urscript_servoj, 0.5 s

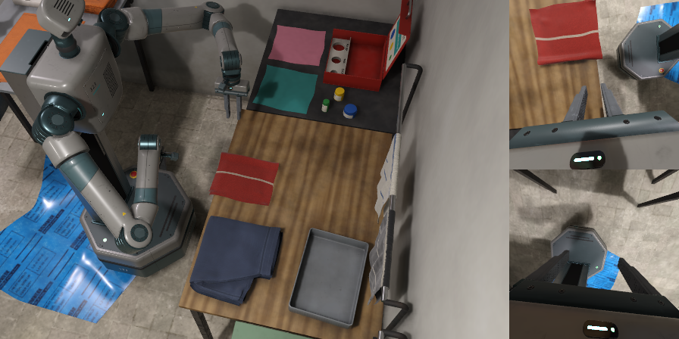R joints 53 34 -89 142 59 -100 105, 294 -122 842, -8 0 -100, 0 -100 0, 120. L joints 62 47 -66 118 77 -89 -24, 532 191 944, 4 -21 -98, -100 -1 -4, 34. Torso joints 763. Base. Camera 931 -981 2436, -14 52 -84, 97 23 -2
servoj([0.9268, 0.5940, -1.5587, 2.4783, 1.0381, -1.7425, 1.8321]) # right
rq_move(16) # right
servoj([1.0782, 0.8217, -1.1465, 2.0619, 1.3515, -1.5588, -0.4202]) # left
rq_move(188) # left
set_torso([0.763])
set_base([0.000, 0.000, 0.0000])

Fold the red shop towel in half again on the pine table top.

servoj([0.9529, 0.6095, -1.5881, 2.4458, 0.9654, -1.7037, 1.6728]) # right
rq_move(32) # right
servoj([1.0384, 0.8381, -1.1594, 2.1357, 1.2234, -1.5057, -0.3833]) # left
rq_move(178) # left
